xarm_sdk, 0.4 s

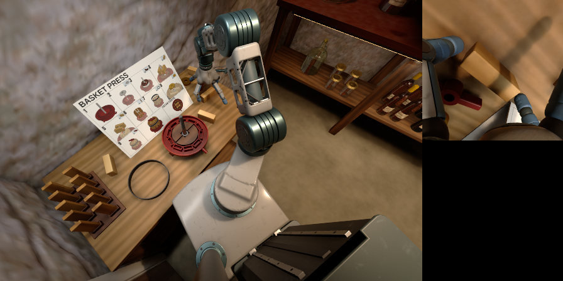R 571 -201 42, -4 -1 -100, -26 96 0, 105, tips 0 -62 157, 124 0 138, 0 62 157, -124 0 138. Base. Camera -5 129 739, 40 -25 -88, -52 -85 0
arm.set_servo_cartesian([570.9, -201.3, 41.6, 180.0, -2.5, -164.8])
arm.set_gripper_position(558)
arm.move_thumb(0.0, -61.8, 157.2)
arm.move_index(123.9, 0.0, 137.7)
arm.move_middle(0.0, 62.4, 157.3)
arm.move_ring(-124.2, 0.0, 137.7)
base.move(0.0, 0.0, 0.0)

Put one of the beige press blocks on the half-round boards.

arm.set_servo_cartesian([571.0, -201.4, 41.7, 180.0, -2.5, -164.8])
arm.set_gripper_position(474)
arm.move_thumb(0.0, -52.0, 156.8)
arm.move_index(123.1, 0.0, 138.0)
arm.move_middle(0.0, 50.5, 156.4)
arm.move_ring(-123.2, 0.0, 138.6)
